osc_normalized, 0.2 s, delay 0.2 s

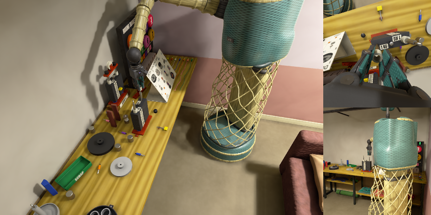R 841 -161 329, 0 1 -100, 99 17 0, 22. Base. Camera 1274 907 1194, -35 -64 -69, -84 54 -7

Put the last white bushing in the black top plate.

[-0.002, 0.002, -0.149, 0.000, 0.000, 0.000, 0.99, 0.000, 0.000, 0.000]
